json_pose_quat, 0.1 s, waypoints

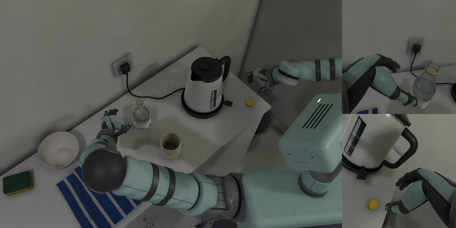R 538 -35 133, 0 0 -100, 89 45 0, 44, tips 13 11 105, 18 67 105, 4 68 105. L 404 477 187, 49 -59 -64, -77 -64 0, 74, tips 13 4 105, 18 -82 105, 4 -82 105. Camera -175 359 1163, 51 -5 -86, -9 -100 0
{"right": {"position": [0.538, -0.035, 0.133], "rotation": [0.001, 0.526, 0.851, 0.001], "gripper": 0.044, "thumb": [0.013, 0.011, 0.105], "index": [0.018, 0.067, 0.105], "middle": [0.004, 0.068, 0.105]}, "left": {"position": [0.404, 0.477, 0.187], "rotation": [0.181, 0.819, -0.385, 0.385], "gripper": 0.074, "thumb": [0.013, 0.004, 0.105], "index": [0.018, -0.082, 0.105], "middle": [0.004, -0.082, 0.105]}}

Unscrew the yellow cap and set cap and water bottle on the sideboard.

{"right": {"position": [0.538, -0.035, 0.134], "rotation": [0.000, 0.526, 0.851, 0.001], "gripper": 0.045, "thumb": [0.013, 0.010, 0.105], "index": [0.018, 0.068, 0.105]}, "left": {"position": [0.404, 0.476, 0.189], "rotation": [0.182, 0.817, -0.388, 0.385], "thumb": [0.013, 0.005, 0.104]}}
